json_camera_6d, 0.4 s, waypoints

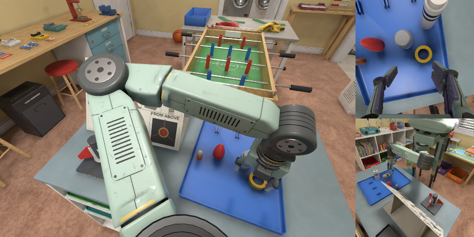R 225 167 488, 9 60 80, 85 38 -38, 80. Base. Head 3 45. Camera 550, 0 -71 -71
{"arm": {"position": [0.225, 0.167, 0.488], "rotation": [0.527, -0.707, 0.471, 0.845, 0.378, -0.378], "gripper": 0.080}, "base": [0.000, 0.000, 0.000], "head": [0.058, 0.787]}

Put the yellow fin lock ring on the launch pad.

{"arm": {"position": [0.261, 0.166, 0.488], "rotation": [0.371, -0.804, 0.465, 0.924, 0.269, -0.273], "gripper": 0.080}, "base": [0.000, 0.000, 0.000], "head": [0.056, 0.786]}
